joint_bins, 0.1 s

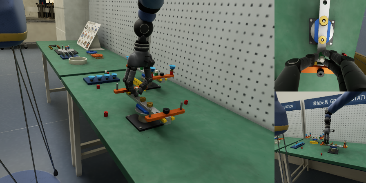R joints 99 55 -124 124 -65 -8 -27, 567 -331 113, -3 0 -100, -100 -3 3, 6, tips 0 -15 176, 15 14 177, -15 14 177. Torso joints 837. Base. Camera 152 -1046 446, 46 80 -38, 88 -48 6

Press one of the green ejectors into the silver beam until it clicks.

127 128 128 127 129 127 127 0 128 131 125 128 125 126 128 125 126 128 128 128 128
